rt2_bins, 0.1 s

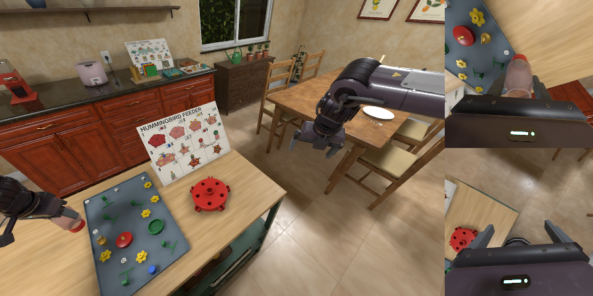R 549 -340 284, 27 -11 -96, -39 -92 0, 110. L 443 503 138, 25 0 -97, 0 100 0, 57. Base. Camera 139 -4 679, 75 -5 -66, -7 -100 0

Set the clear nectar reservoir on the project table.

0 128 128 128 128 128 128 0 109 139 127 128 128 128 130 128 128 128
